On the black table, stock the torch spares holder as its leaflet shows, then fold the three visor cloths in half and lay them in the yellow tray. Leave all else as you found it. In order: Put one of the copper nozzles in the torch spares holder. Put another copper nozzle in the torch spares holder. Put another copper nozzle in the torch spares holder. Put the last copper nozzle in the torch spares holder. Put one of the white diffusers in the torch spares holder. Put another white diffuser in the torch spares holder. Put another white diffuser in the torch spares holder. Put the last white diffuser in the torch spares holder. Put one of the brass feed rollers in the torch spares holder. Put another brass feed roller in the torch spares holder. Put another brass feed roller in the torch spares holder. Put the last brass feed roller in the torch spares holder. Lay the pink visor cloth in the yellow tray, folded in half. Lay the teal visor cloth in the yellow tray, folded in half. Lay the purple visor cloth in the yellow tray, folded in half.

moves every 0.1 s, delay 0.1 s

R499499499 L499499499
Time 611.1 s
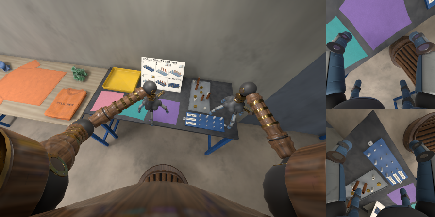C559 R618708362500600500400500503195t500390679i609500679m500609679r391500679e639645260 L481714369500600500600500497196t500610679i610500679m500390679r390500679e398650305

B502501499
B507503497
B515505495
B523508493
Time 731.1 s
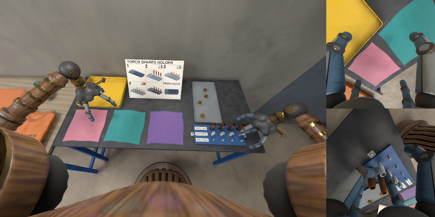C559 R634696322471596497405470490014t500490678i596500681m503523685r404500681e662611221 L394673359500600500600500497196t500610679i610500679m500390679r390500679e341610269

R499502499
R499503499
R499504499
R500504499
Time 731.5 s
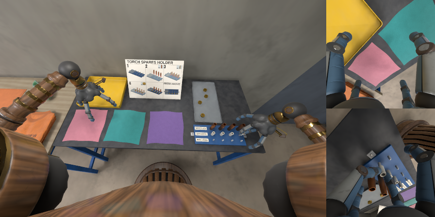C559 R634698322471596497405470490014t500490678i596500681m503523685r404500681e662612221 L394672359500600500600500497196t500610679i610500679m500390679r390500679e341610269

R500504499
R499504499
R499504499
R500503499
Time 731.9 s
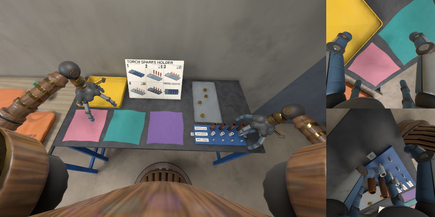C559 R634700322471596497405470490014t500490678i596500681m503523685r404500681e661613221 L394672359500600500600500497196t500610679i610500679m500390679r390500679e341610269

hold
hold
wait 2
R499501499
R499502500
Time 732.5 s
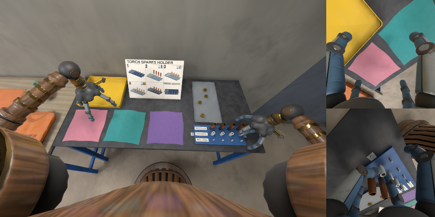C559 R634701322471596498405470490014t500490678i596500681m503523685r404500681e661614221 L394672359500600500600500497196t500610679i610500679m500390679r390500679e341610269

R500503500e503496504
R500503499e505491504
R500503499e506490505
R500503499e506490505
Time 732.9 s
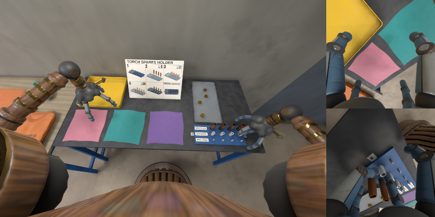C559 R634702322471596498405471490014t500490678i596500681m503523685r404500681e662612222 L394672359500600500600500497196t500610679i610500679m500390679r390500679e341610269

R500503499e505490505
R500502500e504492505
Re503495504
R500500499
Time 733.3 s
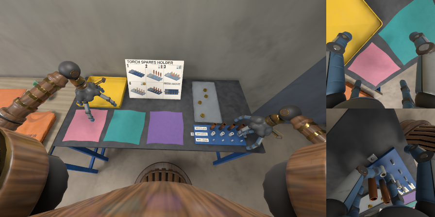C559 R634704322471596497405470490014t500490677i596500681m503523685r404500681e664608224 L394672359500600500600500497196t500610679i610500679m500390679r390500679e341610269

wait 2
Rt500496500i508500498m499503500r492500498
Rm498503500
Rt500496500i508500498m497503500r492500498
Rt500495500i506500498m498503500r494500498
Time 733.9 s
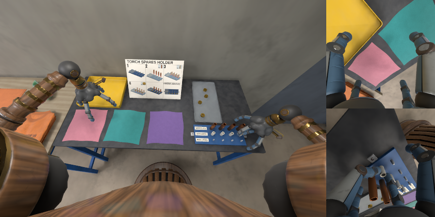C559 R634704322471596497405470490019t500487677i602500679m501526685r398500679e665607224 L394672359500600500600500497196t500610679i610500679m500390679r390500679e341610269

Ri505500499m500503500r495500499
Rt500495500i504500499m500503500r496500499
Rt500493501i503500499m500503500
Rt500493502i503500499m500503500r497500499
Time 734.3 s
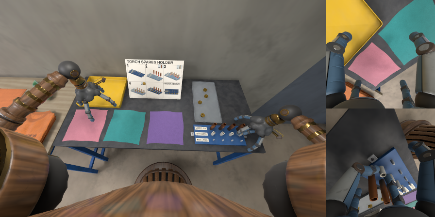C559 R634704322471596497405470490028t500481677i608500678m500529685r392500678e665607224 L394672359500600500600500497196t500610679i610500679m500390679r390500679e341610269

Rm500503500
Rm500503500
Ri502500500m500503500r498500500
Rm500503500
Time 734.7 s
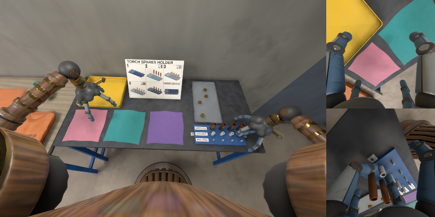C559 R634704322471596497405470490036t500476679i610500677m500532684r390500677e665607224 L394672359500600500600500497196t500610679i610500679m500390679r390500679e341610269

Ri502500500m500503500r498500500
Ri502500499m500503500r498500500
R499494499i503500499m500503500r497500499
R499485499m500503500r497500499
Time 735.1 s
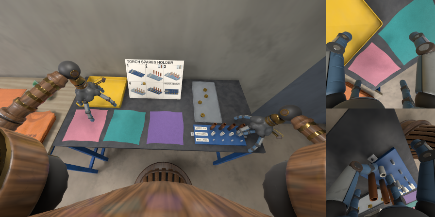C559 R634704322471596497405470490040t500475679i613500677m500535684r387500677e665607224 L394672359500600500600500497196t500610679i610500679m500390679r390500679e341610269

R500478499m500503500
R500475499i501500500m500503500
R500472499500501500500i501500500m500503500
R499470499m500503500r499500500e505484499
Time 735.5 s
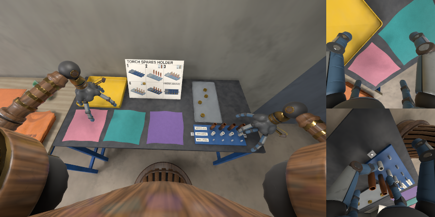C559 R634694322471596498405471490044t500475679i616500676m500539684r385500676e666602222 L394672359500600500600500497196t500610679i610500679m500390679r390500679e341610269

R495471502499504499500m500503500e506484502
R487473507499508498500m500503500e505488507
R479480512499511497500m500503500e504494514
R474488516498512497500m500503500
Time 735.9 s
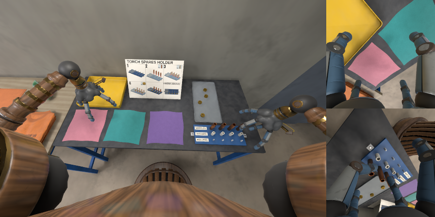C559 R632683324473596499404473497047t500475679i616500676m500542684r384500676e668597223 L394672359500600500600500497196t500610679i610500679m500390679r390500679e341610269

R469495519498513497500
R468497520498513496500m500502499
R468499520499513496500m500501499
R467499520499513496500m500500499
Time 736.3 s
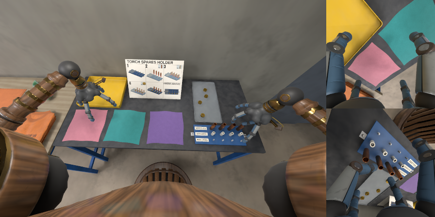C559 R619680332478598501404479517049t500475679i616500676m500544684r384500676e669598234 L394672359500600500600500497196t500610679i610500679m500390679r390500679e341610269

R467499519499513496500m500498499
R467499519499513496500
R468499520499513496500m500498499
R469500519498512496500m500498499
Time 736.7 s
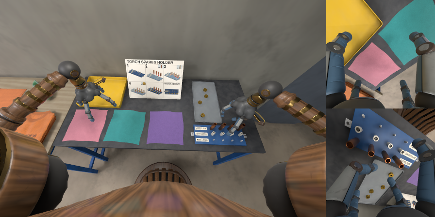C559 R605680341485599502408485536048t500475679i616500676m500543683r384500676e668602249 L394672358500600500600500497196t500610679i610500679m500390679r390500679e341610269

R469500519498512496500m500498499e491506544
R470499518499512496500m500498499
R471499517499511496500m500498499
R473500516499510496500m500498499
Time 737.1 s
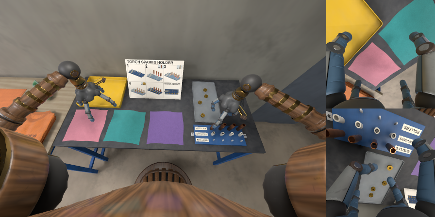C559 R592680349492600502416492554046t500475679i616500676m500541682r384500676e664606267 L394673358500600500600500497196t500610679i610500679m500390679r390500679e341610269

R475500516499510497500m500498499
R476500515500510497500m500498499
R479503512500509497500m500498499
R482506510499508498500m500498499
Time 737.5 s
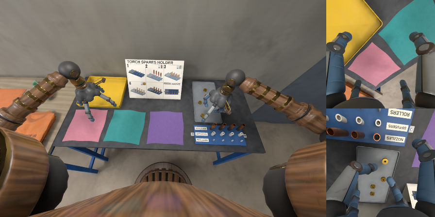C559 R581680357497600501425497566044t500475679i616500676m500539681r384500676e657609282 L395673358500600500600500497196t500610679i610500679m500390679r390500679e341610269

R488506507499506498500m500499499
R495503503m500499499
R499500499501500500500
R501499498
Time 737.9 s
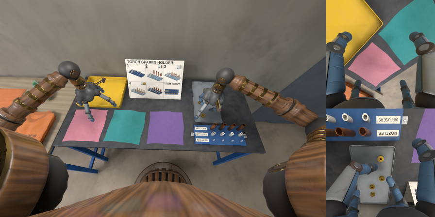C559 R575683360501600499431501573042t500475679i616500676m500538679r384500676e652612290 L395673358500600500600500497196t500610679i610500679m500390679r390500679e342610268

hold
Rt500496501m500504501
Rt500475507i498500501m500521505r502500501
Rt500448508i496500502m500547506r504500502
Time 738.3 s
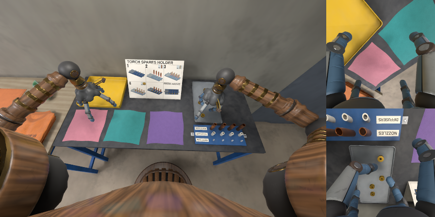C559 R575682360500600500431500573044t500474679i616500676m500538679r384500676e652612289 L394672358500600500600500497196t500610679i610500679m500390679r390500679e341610269

Rt500430501i495500503m500561500r506500503
Rt500446494i495500502m500552494r505500502
Rt500464491
hold
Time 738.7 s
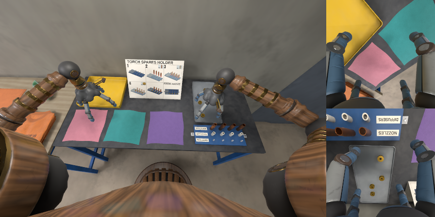C559 R575682360500600500431500573183t500400683i611500679m500602681r389500679e652612289 L395673358500600500600500497196t500610679i610500679m500390679r390500679e341610269

hold
hold
Rt500501500
R501501499t500511500i494500500m500494500r506500500
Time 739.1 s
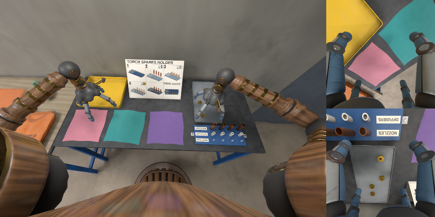C559 R575682360500600500431500573195t500388679i609500679m500609679r390500679e652612289 L395673358500600500600500497196t500610679i610500679m500390679r390500679e341610269

R501503499t500514500i489500500m500489500r511500500
R500504499t500511500i488500500m500488500r512500500
R500505499t500508500i489500500m500489500r511500500
R500506499t500505500i489500500m500489500r511500500
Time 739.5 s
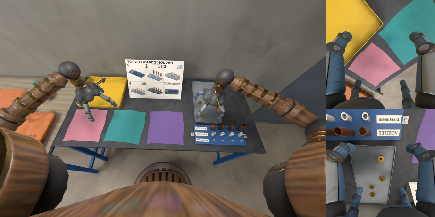C559 R575684360500600500431500573177t500402679i599500679m500599679r401500679e652613289 L395673358500600500600500497196t500610679i610500679m500390679r390500679e341610269

R501506499t500505500i489500500m500488500r511500500
R501506499t500505500i489500500m500488500r511500500e499500502
R501506499t500507500i489500500m500488500r511500500
R500507499t500508500i488500500m500488500r511500500
